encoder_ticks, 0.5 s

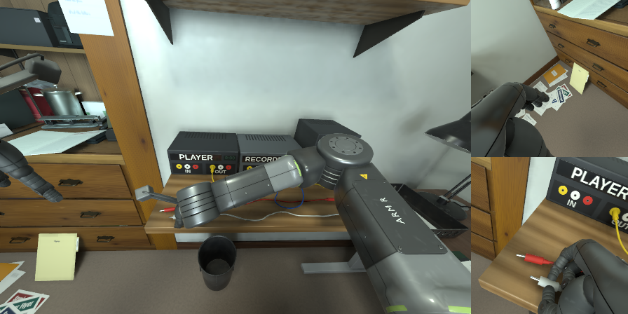R joints 113 25 -104 116 -125 74 -58, 506 3 -5, 9 34 -94, 96 -27 0, 0, tips 18 36 105, 19 57 107, 7 44 65, -10 41 58, -21 41 53. L joints 153 41 -113 111 -85 102 -59, 468 227 204, 15 -9 -98, -50 -86 0, 96, tips 15 12 123, 21 -106 124, 4 -106 125, -13 -107 122, -28 -104 102. Torso joints 181. Base. Head -20 22. Camera 167 -31 407, 80 -32 -51, -33 -94 6
3331,2331,864,3366,622,2884,1392,0,18,36,105,19,57,107,7,44,65,-10,41,58,-21,41,53,3788,2509,764,3312,1077,3212,1382,96,15,12,123,21,-106,124,4,-106,125,-13,-107,122,-28,-104,102,181,0,0,2048,1822,2298

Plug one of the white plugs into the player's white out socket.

3366,2336,902,3357,699,2931,1409,0,19,42,103,20,50,104,7,45,63,-11,42,56,-21,42,51,3788,2509,764,3312,1077,3212,1382,96,15,12,123,21,-106,124,4,-106,125,-13,-107,122,-28,-104,102,181,0,0,2048,1822,2298
